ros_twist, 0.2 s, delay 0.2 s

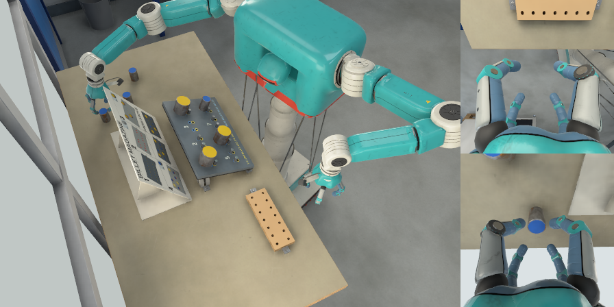R 589 -473 87, 14 -2 -99, 90 43 11, 54, tips 0 -34 123, 34 0 123, 0 33 123, -34 0 123. L 324 402 216, 1 1 -100, 43 -90 0, 70, tips 0 42 123, 42 0 123, 0 -42 123, -42 0 123. Base. Camera 926 605 1303, -38 -38 -84, -71 70 0

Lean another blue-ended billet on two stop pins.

right_twist: {linear: {x: 0.004, y: 0.000, z: -0.073}, angular: {x: 0.00, y: 0.00, z: 0.00}}
right_gripper: {position: 0.054}
right_thumb: {thumb_x: 0.000, thumb_y: 0.000, thumb_z: 0.000}
right_index: {index_x: 0.000, index_y: 0.000, index_z: 0.000}
right_middle: {middle_x: 0.000, middle_y: 0.000, middle_z: 0.000}
right_ring: {ring_x: 0.000, ring_y: 0.000, ring_z: 0.000}
left_twist: {linear: {x: 0.000, y: 0.000, z: 0.000}, angular: {x: 0.00, y: 0.00, z: 0.00}}
left_gripper: {position: 0.070}
left_thumb: {thumb_x: 0.000, thumb_y: 0.000, thumb_z: 0.000}
left_index: {index_x: 0.000, index_y: 0.000, index_z: 0.000}
left_middle: {middle_x: 0.000, middle_y: 0.000, middle_z: 0.000}
left_ring: {ring_x: 0.000, ring_y: 0.000, ring_z: 0.000}
cmd_vel: {linear: {x: 0.000, y: 0.000}, angular: {z: 0.00}}
